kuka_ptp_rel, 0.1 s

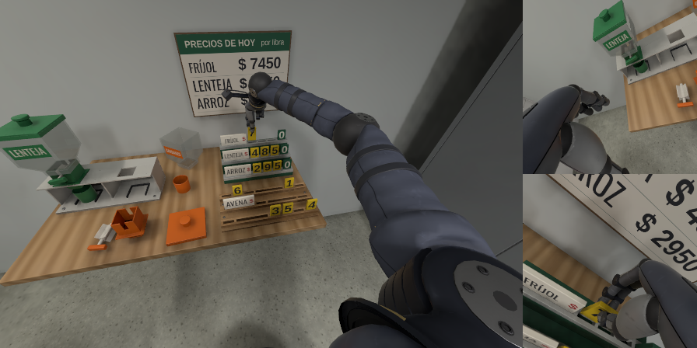R joints 91 38 -82 55 -118 66 -141, 750 -372 979, 2 0 -100, 94 -33 2, 3, tips 15 38 124, 24 56 125, 6 56 126, -10 43 56, -22 42 51. L joints -11 120 31 107 104 -65 33, 498 353 1146, 0 0 -100, -100 0 0, 96, tips 15 12 123, 21 -106 124, 4 -106 125, -13 -107 122, -28 -104 102. Torso joints 627. Base. Head -31 41. Camera 123 -44 1347, 65 -39 -65, -51 -86 0

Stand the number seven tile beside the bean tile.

R: PTP_REL {A1 -0.02, A2 0.02, A3 0.02, A4 -0.04, A5 0.03, A6 -0.03, A7 -0.06}
R: GRIP(0.0)
L: PTP_REL {A1 -0.02, A2 0.07, A3 0.03, A4 0.02, A5 0.02, A6 0.01, A7 0.06}
